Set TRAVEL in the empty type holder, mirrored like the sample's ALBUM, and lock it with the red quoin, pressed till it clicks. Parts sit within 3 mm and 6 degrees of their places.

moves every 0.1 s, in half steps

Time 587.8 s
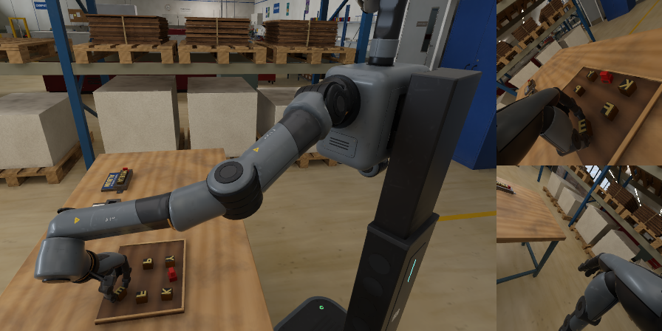C526 R571597564500600499434501575096t517487622i529606623m506607625r482607621e617614496 L422649376500600500487500401012t517474623i525435625m506456575r487459566e495570367

L500496500t502485496i499514495
L502484500m500500497r500500497
L498468502500498500500t503485497i499513496m500500497r500500497
L489452518500484500500m500500497e513466471
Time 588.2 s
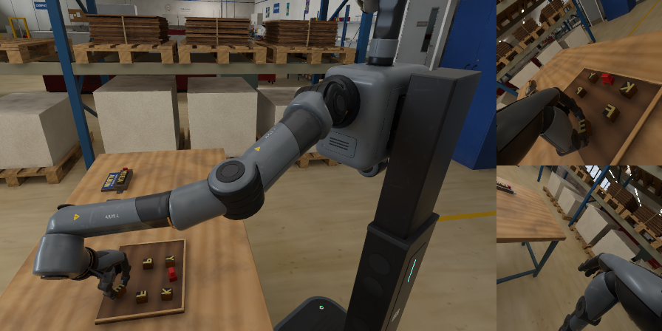C526 R571597564500600499434501575096t517487622i529606623m506607625r482607621e617614496 L422646377500600500488500401009t516472623i525437624m506456571r487459562e496568365

L480442541500468500500m500500497r500500497e520464466
L465448572500452500500i499514495m500500497r500500497e521472471
L452462597500438500500e511476482
L445476611500426498500t503487496m500500497r500499498e500468490
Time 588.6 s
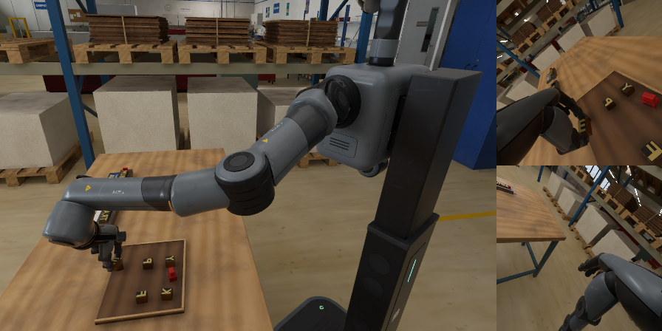C526 R571597564500600499434501575096t517487622i529606623m506607625r482607621e617614496 L415636391500600499521499402009t516472623i525436624m506456567r487459559e500561359

R500500502 L445488613500424500500e482458502
L455494593500434502500e471444510
R500500500 L465496572502446502500m500499498r500499499e467442517
L471498561500452502500e466454523
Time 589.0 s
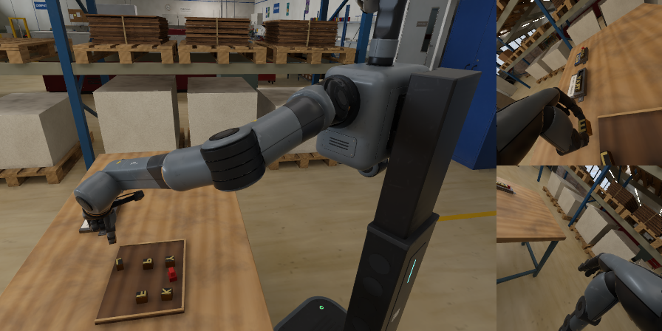C526 R571597564500600499434501575096t517487622i529606623m506607625r482607621e617614496 L405635411501600499565499424009t516472623i525437624m506456565r487458558e494551361

L469500561500452502500e474486523
L468500565500450502500e486538521
L467500568500448502500e489576527
L461500573500442500500
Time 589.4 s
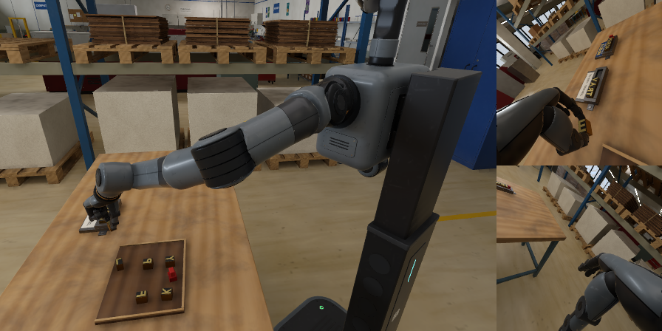C526 R571597564500600499434501575096t517487622i529606623m506607625r482607621e617614496 L399635425501600500588499452010t516472623i525437624m506455564r486457557e490556366

L453500591500432500500
L446500609498424502500
R500502502 L444502617498424502500
L449504614498430500500
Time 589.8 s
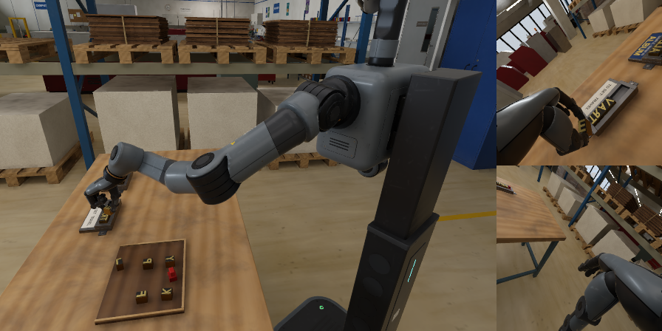C526 R571597564500600499434501575096t517487622i529606623m506607625r482607621e617614496 L387635445501600501600499504010t516472623i525437624m506455564r486457557e482575389

R502500502 L457506602498442500500
L463510583496456501500
L473516558496468501500
R500500498 L482518542498478502500
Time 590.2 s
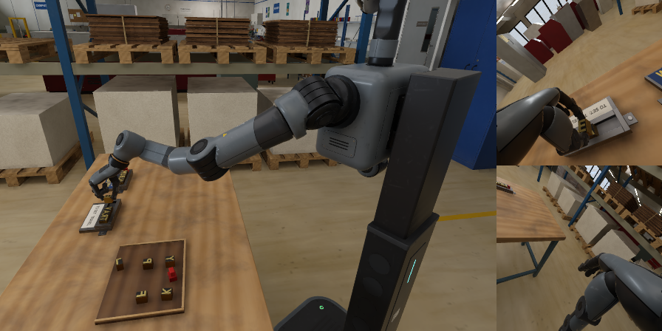C526 R571597565500600499434501575096t517487622i529606623m506607625r482607621e617614496 L379638463501600500593499538010t516472623i525437624m506455564r486457557e476578421

L490520522498488502500
L497516507498494502500
hold
hold
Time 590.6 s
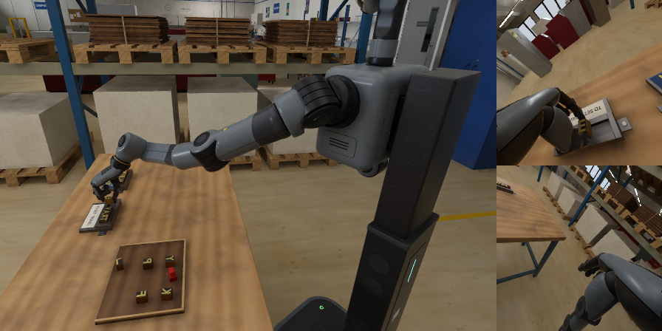C526 R571597564500600499434501575096t517487622i529606623m506607625r482607621e617614496 L377642466500600500590500544010t516472623i525437624m506455564r486457557e476577430

hold
L500500500
hold
hold
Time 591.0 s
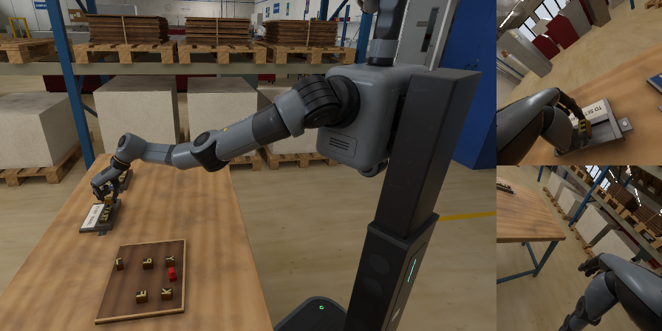C526 R571597564500600499434501575096t517487622i529606623m506607625r482607621e617614496 L377642466500600500590500544010t516472623i525437624m506455564r486457557e476577430

hold
L500500500
L500504500500498500500
L500508500
L500510500500498500500
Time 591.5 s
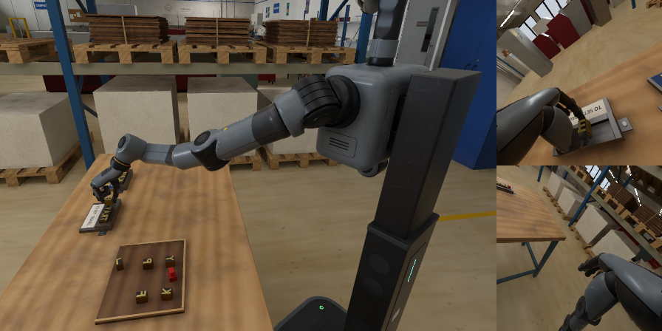C526 R571597564500600499434501575096t517487622i529606623m506607625r482607621e617614496 L377643466500600500590500545010t516472623i525437624m506455564r486457557e477577431

L500512500
L500512500
L500510500
L500508500
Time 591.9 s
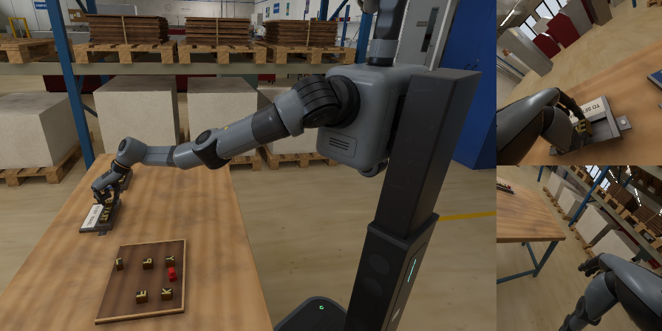C526 R571597564500600499434501575096t517487622i529606623m506607625r482607621e617614496 L377646466500600500589500545010t516472623i525437624m506455564r486457557e477577433

L500510500
L500510500t504486496
L502508498
L503506495
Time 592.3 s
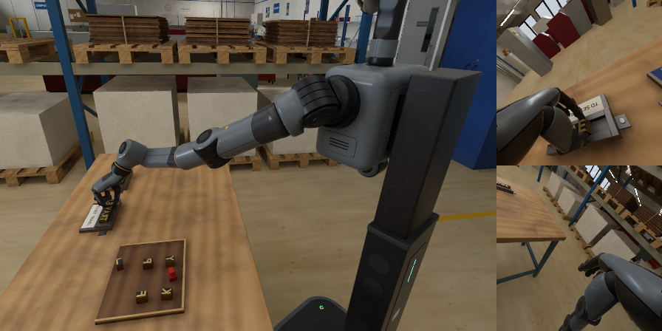C526 R571597564500600499434501575096t517487622i529606623m506607625r482607621e617614496 L377648466500600500589500545010t517472623i525437624m506455564r486457557e477577435

hold
L500500498
hold
hold
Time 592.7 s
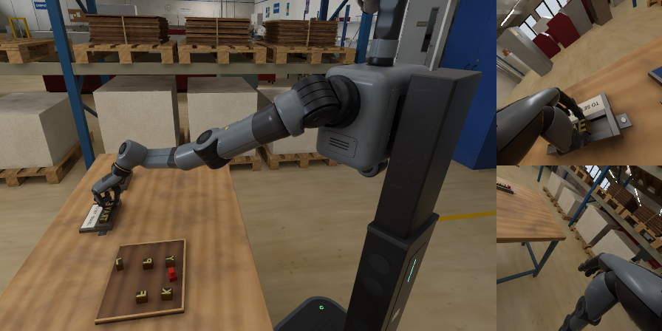C526 R571597564500600499434501575096t517487622i529606623m506607625r482607621e617614496 L377648465500600500589500545010t517472623i525437624m506455564r486457557e478578435

hold
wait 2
L502502500
hold
hold
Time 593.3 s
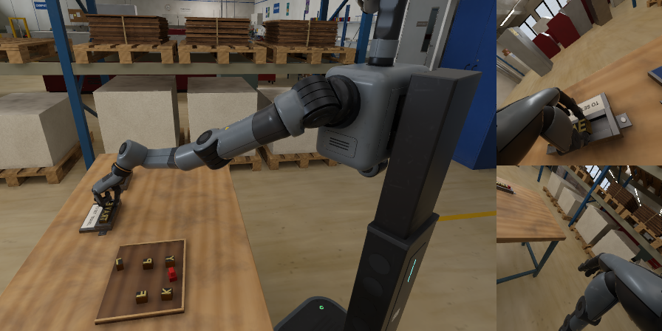C526 R571597564500600499434501575096t517487622i529606623m506607625r482607621e617614496 L377648465500600500589500545010t517472623i525437624m506455564r486457557e478578434

L500504500t503488497i499512496
Lt501495499i499505499
Lt500501500i500499500
L500500500i500499500
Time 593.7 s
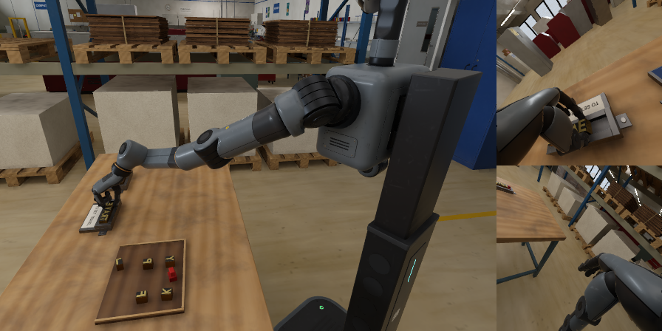C526 R571597564500600499434501575096t517487622i529606623m506607625r482607621e617614496 L377648465500600500589500545011t516473623i525435625m506455564r486457557e478578435

L500488500t500502500i500498500
L501472496500504498500t500502500i500498500
L511456475500514498500t500503500i500497500
L524450448502526500500i500497500m500501504r500501503
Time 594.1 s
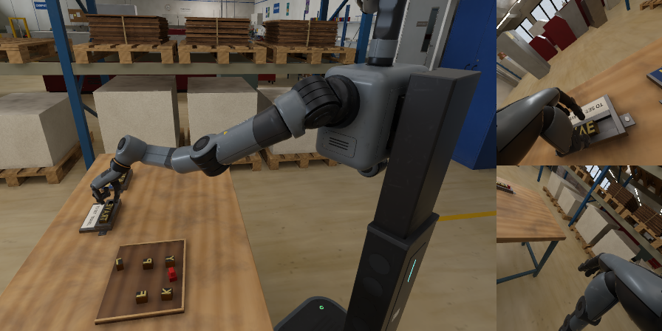C526 R571597565500600499434501575096t517487622i529606623m506607625r482607621e617614496 L379642462500600500592500538015t516476623i525432625m506455564r486457557e477579426

L536456415502540500500t500502500i500497500m500500506r500501505e520516333
L546468391500554500500t500502500m500500506r500501505e536500322
L552480382500564500500m500500506r500501505e548474321
L556488381502568500500i500499500m500501505r500501505e555446334
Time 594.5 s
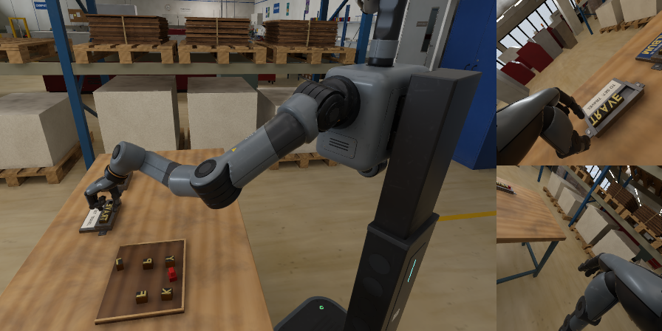C526 R571597564500600499434501575096t517487622i529606623m506607625r482607621e616614497 L390635440500600500600500498018t516478623i526430625m506456572r487459564e484579388

L556496383502570500500e556424358
R502500502 L555498385500570500500m500500502
L552500392500566500500
L547502397502558500500
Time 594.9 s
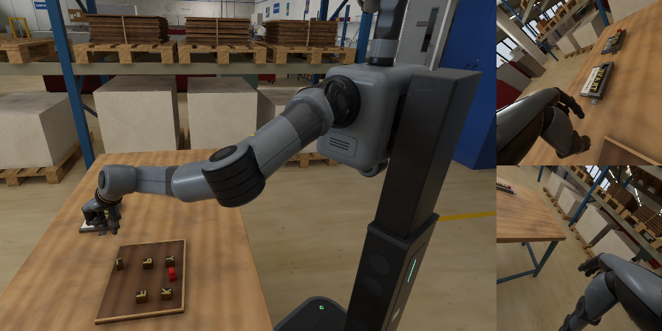C526 R571597564500600499434501575096t517487622i529606623m506607625r482607621e617614496 L402635416500600499587500450019t516478623i526429625m506456574r487460566e495561363

L541504408502548500500
L537508417500540500500
L531514431500530500500
L526518444502522500500
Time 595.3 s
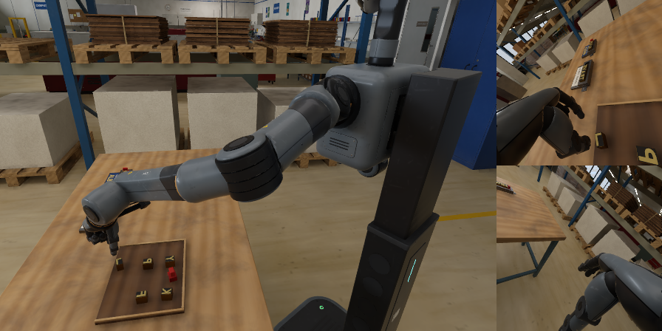C526 R571597564500600499434501575096t517487622i529606623m506607625r482607621e617614496 L409638400500600500570500429019t516478623i526429625m506456574r487460566e501553356

L514520467500514500500
R498500500 L506520487
L502514498
hold
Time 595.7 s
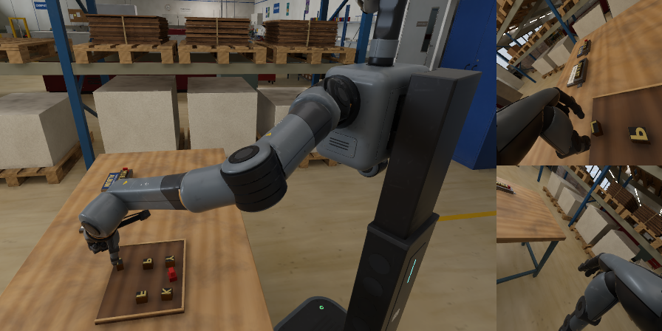C526 R571597564500600499434501575096t517487622i529606623m506607625r482607621e617614496 L411641397500600500567500426019t516478623i526429625m506456574r487460566e504558355

hold
L500500498
hold
hold
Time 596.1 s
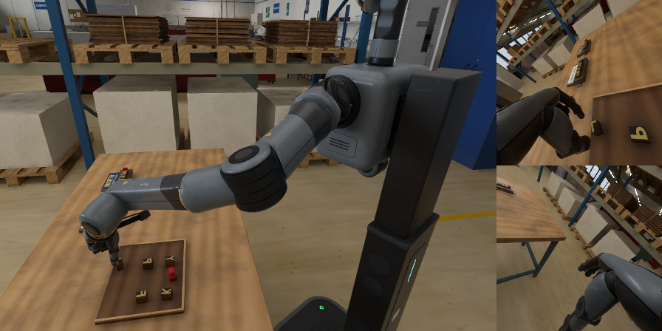C526 R571597564500600499434501575096t517487622i529606623m506607625r482607621e617614496 L411641397500600500567500426019t516478623i526429625m506456574r487460566e503558356

L505506505
L508514511
L508518511
L506516509
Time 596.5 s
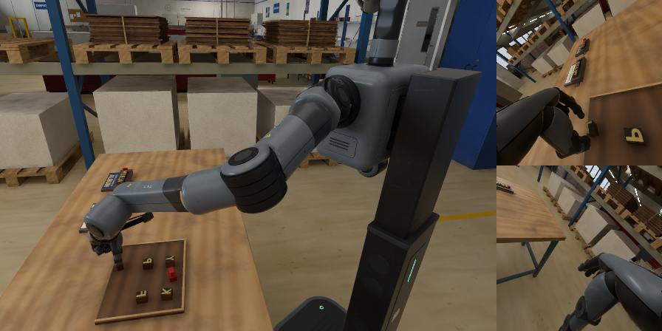C526 R571597564500600499434501575096t517487622i529606623m506607625r482607621e617614496 L412644399500600500567500426019t516478623i526429625m506456574r487460566e503558356

L505518505
L503520504t501499500i500501500
L500520502t501497500i500503500
L500520500t500499500i500501500
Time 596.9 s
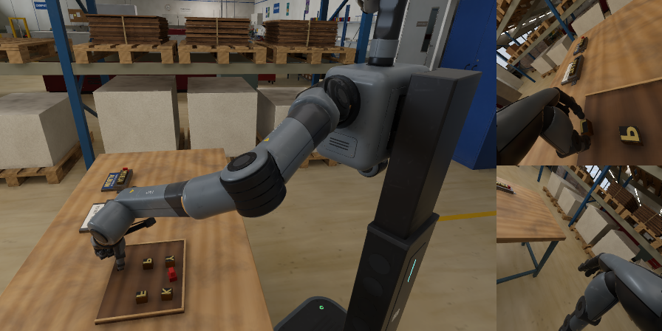C526 R571597564500600499434501575096t517487622i529606623m506607625r482607621e617614496 L412648399500600500567500426016t517476623i526431625m506456574r487460566e503561357

L500514500t500496500i500504500
L500508500
Li500504500
Lt500497500i500504500
